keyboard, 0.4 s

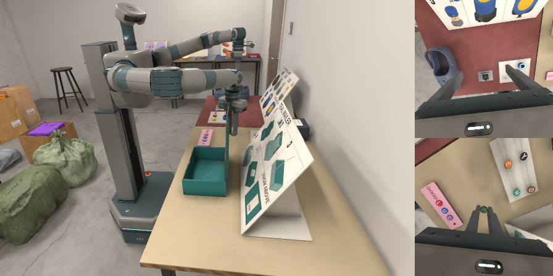R 102 479 968, 1 100 0, 75 -1 -66, 22. L 182 337 1471, 0 100 0, -10 0 -99, 128. Base. Camera 1367, -2 46 89, 100 4 0

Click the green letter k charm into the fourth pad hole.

R> a84 r2 s2 k1 q28 x3
